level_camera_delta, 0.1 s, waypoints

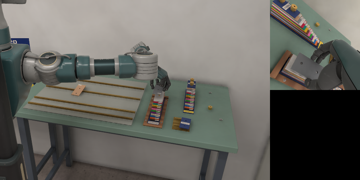R 152 676 1279, 2 100 2, 98 -1 -21, 43, tips 15 17 125, 24 75 126, 6 75 125, -10 40 64, -22 39 58. Base. Camera 768, 2 48 88, 100 -4 0

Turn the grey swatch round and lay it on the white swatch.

R507503502500500500498t500501500i500499500m500499501r500500500l500500501 B500499500
